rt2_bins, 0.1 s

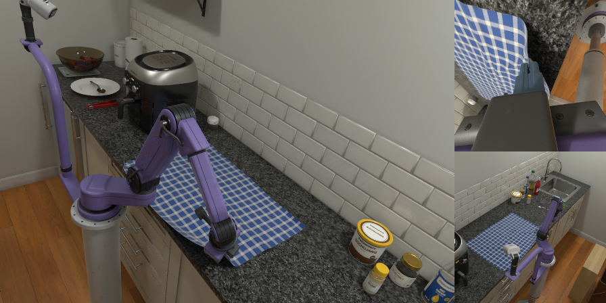R 218 -350 95, 38 31 -87, -87 -20 -45, 2. Camera -245 -765 809, 60 60 -53, 77 -62 16

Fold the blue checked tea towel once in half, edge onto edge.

0 137 130 132 127 139 120 255
